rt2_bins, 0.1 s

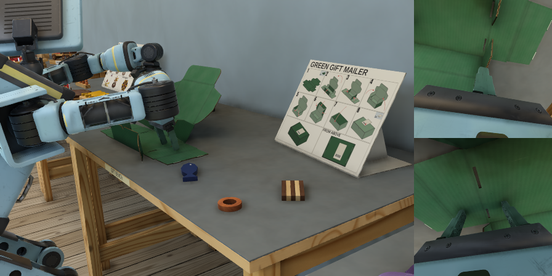R 545 -120 17, 28 0 -96, 1 100 0, 80. L 615 131 98, -8 0 -100, 0 100 0, 0. Base. Camera -157 -1509 473, 50 82 -28, 84 -54 -6

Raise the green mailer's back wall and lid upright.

0 128 128 129 129 127 129 135 117 129 126 127 134 128 254 128 128 128
